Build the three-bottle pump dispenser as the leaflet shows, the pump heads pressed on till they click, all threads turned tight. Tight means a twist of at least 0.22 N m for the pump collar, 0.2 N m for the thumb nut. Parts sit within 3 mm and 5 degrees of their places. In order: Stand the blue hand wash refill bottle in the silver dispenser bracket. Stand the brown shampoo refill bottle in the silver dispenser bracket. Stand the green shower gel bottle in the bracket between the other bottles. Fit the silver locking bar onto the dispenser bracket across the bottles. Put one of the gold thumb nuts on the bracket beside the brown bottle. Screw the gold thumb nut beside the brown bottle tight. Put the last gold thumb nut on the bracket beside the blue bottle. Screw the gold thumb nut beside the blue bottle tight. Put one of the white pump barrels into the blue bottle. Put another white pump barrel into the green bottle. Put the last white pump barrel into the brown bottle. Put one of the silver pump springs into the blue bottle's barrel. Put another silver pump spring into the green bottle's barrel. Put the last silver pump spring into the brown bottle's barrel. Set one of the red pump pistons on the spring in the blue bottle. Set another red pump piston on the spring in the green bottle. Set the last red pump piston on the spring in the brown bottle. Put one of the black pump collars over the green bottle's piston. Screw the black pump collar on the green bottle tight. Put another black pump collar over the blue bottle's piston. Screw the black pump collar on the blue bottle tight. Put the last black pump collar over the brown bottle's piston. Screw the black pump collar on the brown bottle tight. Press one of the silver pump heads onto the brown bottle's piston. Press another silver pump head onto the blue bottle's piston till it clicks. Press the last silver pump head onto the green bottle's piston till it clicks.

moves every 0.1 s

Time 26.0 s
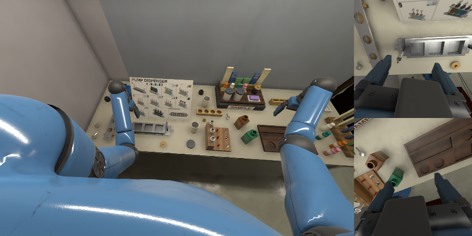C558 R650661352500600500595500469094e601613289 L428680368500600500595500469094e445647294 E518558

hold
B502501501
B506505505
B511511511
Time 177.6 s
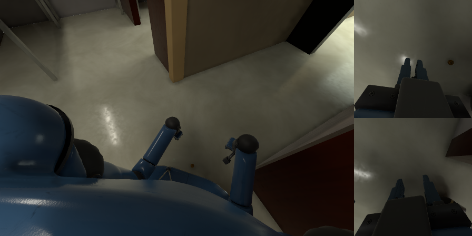C558 R575681312512597523580504440044e554653225 L497711343504599513577505437014e455653266 E518558

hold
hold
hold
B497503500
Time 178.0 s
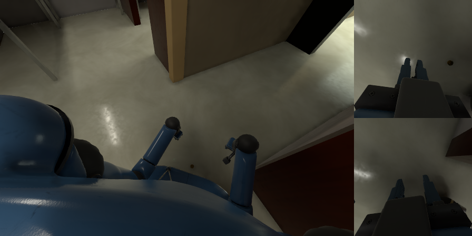C558 R575681312512597523580504440044e554653225 L497711343504599513577505437014e455653266 E518558

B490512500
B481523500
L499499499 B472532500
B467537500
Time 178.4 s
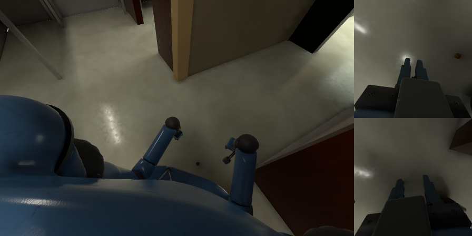C558 R575681311512597523580504440044e557653226 L497711343504599513577505437014e458653267 E518558

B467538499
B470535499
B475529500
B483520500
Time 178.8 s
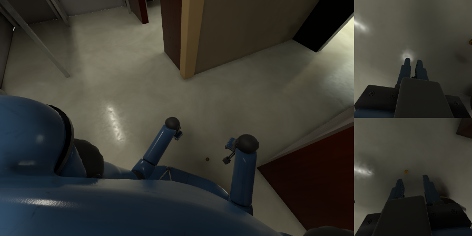C558 R575681312512597523580504440044e556653225 L497711343505599513577505437014e457653267 E518558

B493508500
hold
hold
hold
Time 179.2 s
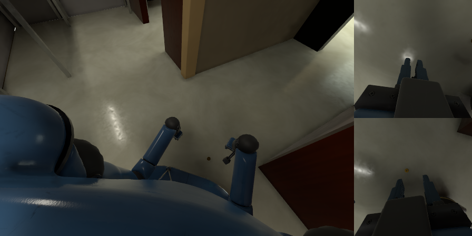C558 R574681312512597523580504440044e554653224 L497711343504599513577505437014e455653266 E518558

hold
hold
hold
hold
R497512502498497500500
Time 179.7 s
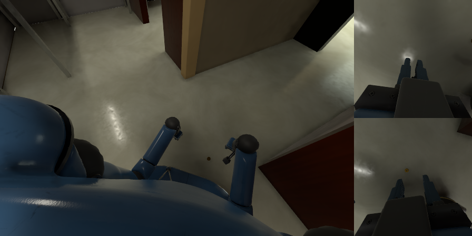C558 R575681312512597523580504440044e554653225 L497711343504599513577505437014e455653266 E518558

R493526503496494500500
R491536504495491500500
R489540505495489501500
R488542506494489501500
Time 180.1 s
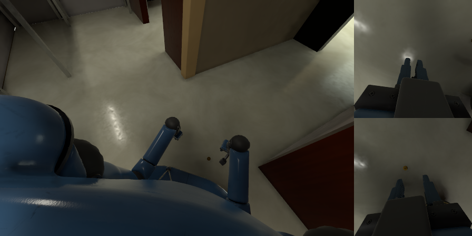C558 R571696313509598517587500451044e555653226 L497711343504599513577505437014e455653266 E518558

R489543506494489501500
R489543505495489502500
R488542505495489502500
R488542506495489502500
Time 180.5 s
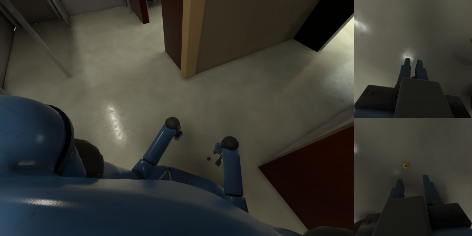C558 R566716316505599509594498466044e555653231 L497711343504599513577505437014e455653266 E518558

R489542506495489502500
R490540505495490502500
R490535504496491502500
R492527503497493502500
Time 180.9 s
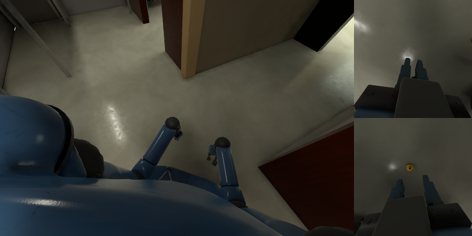C558 R561733318501600502598499482044e556652240 L497711343504599513577505437014e455653266 E518558

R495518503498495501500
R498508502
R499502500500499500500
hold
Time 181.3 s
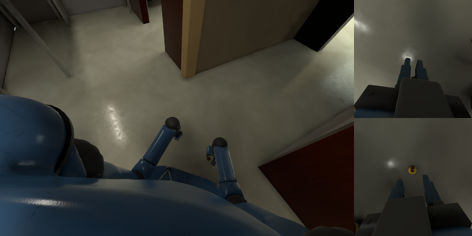C558 R560738319500600500599500486044e556652244 L497711343504599513577505437014e455653266 E518558

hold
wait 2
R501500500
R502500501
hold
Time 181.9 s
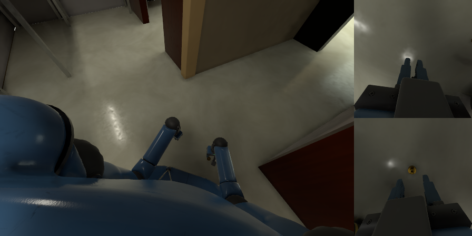C558 R560738319500600500599500486044e556652244 L497711343504599513577505437014e455653266 E518558

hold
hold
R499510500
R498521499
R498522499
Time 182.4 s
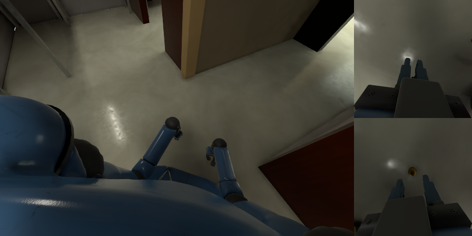C558 R560743319500600500599500486044e556651246 L497711343504599513577505437014e455653266 E518558

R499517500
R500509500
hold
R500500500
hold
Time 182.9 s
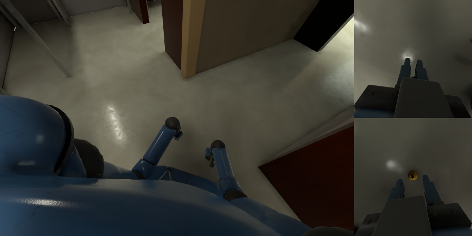C558 R559748319500600500599500486044e556651249 L497711343504599513577505437014e455653266 E518558

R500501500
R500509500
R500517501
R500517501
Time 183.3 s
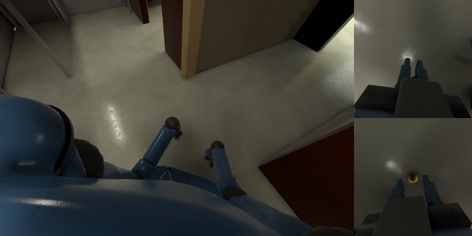C558 R559752319500600500599500486044e556650252 L497711343504599513577505437014e455653266 E518558

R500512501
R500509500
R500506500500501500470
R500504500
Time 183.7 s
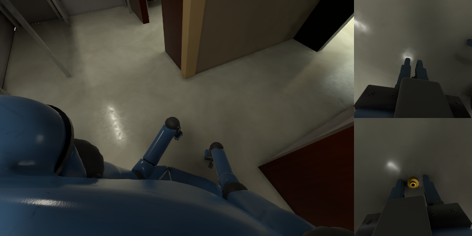C558 R559757319500600500599500486044e556649256 L497711343504599513577505437014e455653266 E518558

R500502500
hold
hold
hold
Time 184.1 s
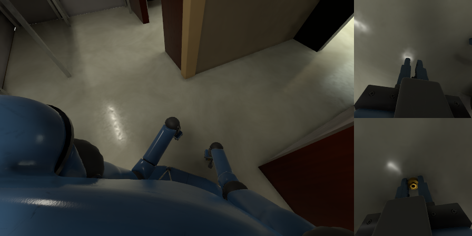C558 R559757319500600500599500486023e556649257 L497711343504599513577505437014e455653266 E518558

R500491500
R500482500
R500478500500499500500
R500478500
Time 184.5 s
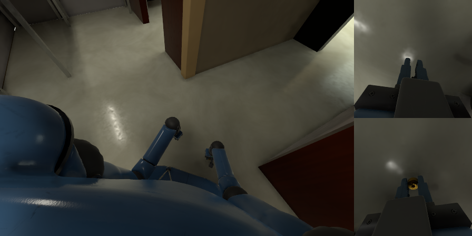C558 R559751319500600500599500486023e556650251 L497711343504599513577505437014e455653266 E518558

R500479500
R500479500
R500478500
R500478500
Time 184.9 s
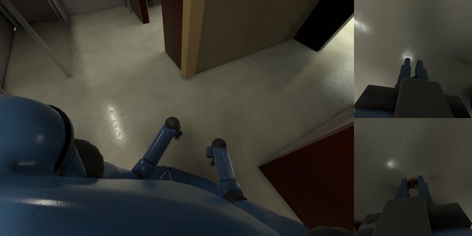C558 R559741319500600500599500486023e556652246 L497711343504599513577505437014e455653266 E518558

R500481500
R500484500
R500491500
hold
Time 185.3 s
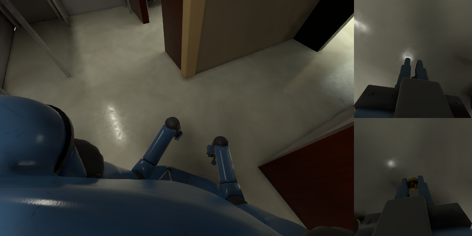C558 R559734319500600500599500486023e556652243 L497711343504599513577505437014e455653266 E518558

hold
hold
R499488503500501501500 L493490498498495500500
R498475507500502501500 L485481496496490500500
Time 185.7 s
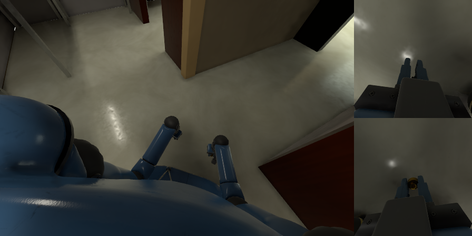C558 R559731320499600500599501485023e556652243 L495708343504599511581503441014e455653266 E518558

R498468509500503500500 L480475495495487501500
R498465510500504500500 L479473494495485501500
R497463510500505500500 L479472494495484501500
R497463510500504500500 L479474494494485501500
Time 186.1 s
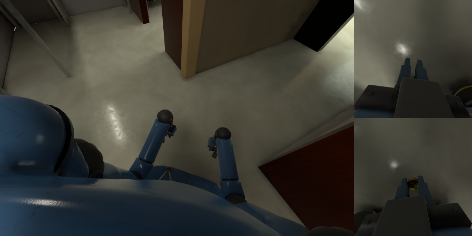C558 R558715325499600500598501479023e556652244 L486696340501600504592500460014e454653266 E518558

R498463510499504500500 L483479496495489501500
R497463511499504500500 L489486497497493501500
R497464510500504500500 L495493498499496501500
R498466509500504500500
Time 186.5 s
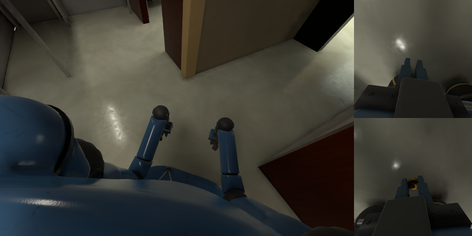C558 R557699329499600500596501473023e556651249 L482691339500600500595500470014e454653267 E518558

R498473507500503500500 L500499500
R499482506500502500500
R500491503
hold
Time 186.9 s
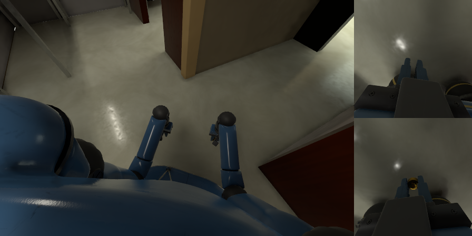C558 R557692331499600500596501471023e556650253 L481691339500600500595500469014e454653267 E518558

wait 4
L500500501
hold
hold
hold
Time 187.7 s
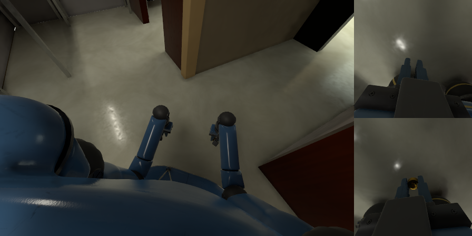C558 R557693331499600500596501471023e556650253 L482691339500600500595500469014e454653267 E518558

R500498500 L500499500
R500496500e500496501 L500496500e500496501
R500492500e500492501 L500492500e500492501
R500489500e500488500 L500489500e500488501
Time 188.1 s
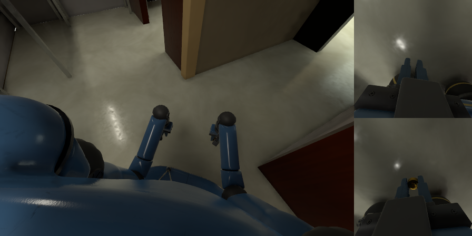C558 R557692331499600500596501471023e556651253 L482691339500600500595500469014e454654267 E518558

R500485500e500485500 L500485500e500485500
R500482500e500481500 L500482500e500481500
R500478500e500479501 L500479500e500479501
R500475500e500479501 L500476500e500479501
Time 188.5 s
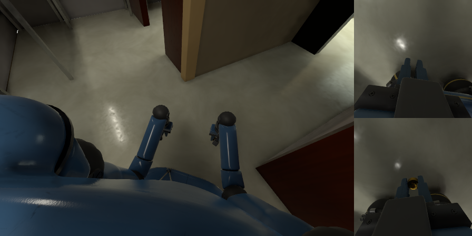C558 R557692331499600500596501471023e556651253 L482691339500600500595500469014e454654267 E518558

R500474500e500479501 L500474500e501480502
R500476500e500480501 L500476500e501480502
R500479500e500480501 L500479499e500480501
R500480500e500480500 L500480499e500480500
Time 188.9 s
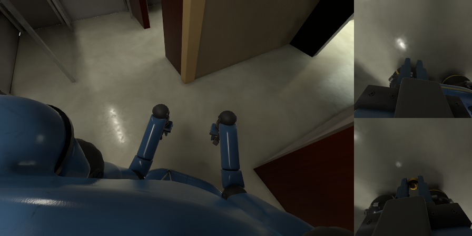C558 R557690331499600500596501471023e556651253 L482689339500600500595500469014e455654267 E518558

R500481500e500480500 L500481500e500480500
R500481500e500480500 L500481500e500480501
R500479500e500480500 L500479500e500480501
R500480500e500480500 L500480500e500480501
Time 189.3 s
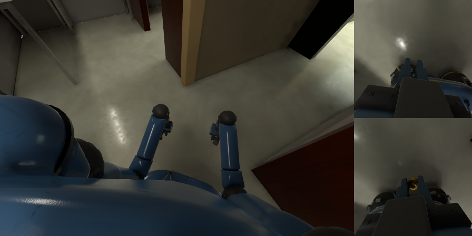C558 R557690331499600500596501471023e556651253 L482689339500600500595500469014e455654267 E518558

R500481500e500480500 L500481500e500480500
R500480500e500480500 L500480500e500480500
R500479500e500480500 L500479499e500480500
R500480500e500480500 L500480500e500480500
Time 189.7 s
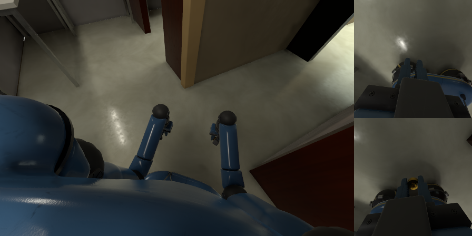C558 R557691331499600500596501471023e556651253 L482689339500600500595500469014e455654267 E518558

R500481500e500480500 L500481500e500480500
R500481500e500480500 L500481500e500480500
R499479499e500480500 L500479500e500480501
R499479499e500480500 L500479500e500480501
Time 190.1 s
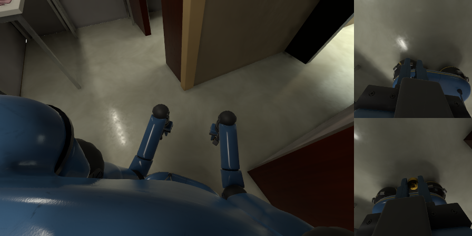C558 R556691331499600500596501471023e556651253 L482689339500600500595500469014e455654267 E518558

R500480500e500480500 L500481500e500480500
R500480500e500480501 L500480499e500480500
R500480500e500480500 L500480499e500480500
R500480500e500480500 L500480500e500480501
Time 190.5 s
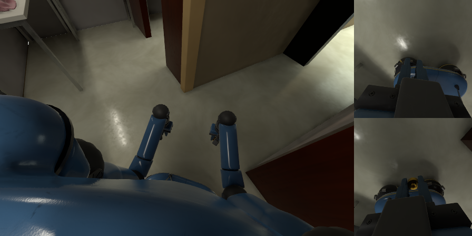C558 R556691331499600500596501471023e556651253 L482689339500600500595500469014e455654267 E518558

R500479500e500480500 L500480500e500480501
R500479500e500480501 L500479500e500480501
R500480500e500480500 L500480500e500480501
R500481500e500480500 L500481500e500480500
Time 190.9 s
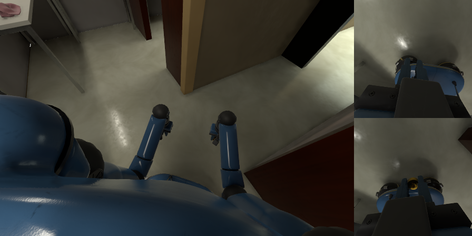C558 R556691331499600500596501471023e556651253 L482689339500600500595500469014e455654267 E518558

R500481500e500480500 L500481500e500480500
R500479500e500480500 L500480500e500480501
R500479500e500480500 L500479500e500480501
R500480500e500480500 L500479500e500480500
